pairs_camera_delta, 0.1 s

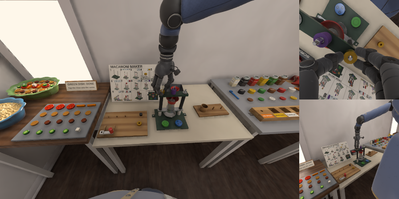R 76 -56 582, 0 74 67, -81 39 -43, 21, tips 0 -23 176, 15 22 178, -15 21 178. Head 8 42. Camera 586, 0 -74 -67

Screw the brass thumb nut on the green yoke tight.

position x=+0 y=+1 z=-1 rotation rx=+0.0 ry=+18.2 rz=+16.5 grip=-15 thumb thumb_x=+0 thumb_y=+10 thumb_z=-3 index index_x=+0 index_y=-7 index_z=-2 middle middle_x=+0 middle_y=-9 middle_z=-3
